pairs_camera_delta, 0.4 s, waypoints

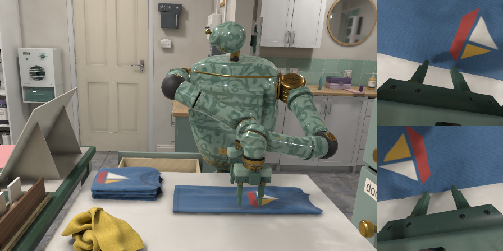R 191 201 1190, -5 97 26, -100 -3 -9, 53. L 195 241 1043, -3 96 28, 100 2 7, 54. Base. Camera 1346, 3 -96 -26

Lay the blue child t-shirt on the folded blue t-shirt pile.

R: position x=-1 y=+21 z=+5 rotation rx=-0.3 ry=+0.0 rz=-0.1 | L: position x=-1 y=+23 z=+5 rotation rx=-0.2 ry=+0.2 rz=+0.2 | base forward=+0 left=+0 turn_left=+0.0
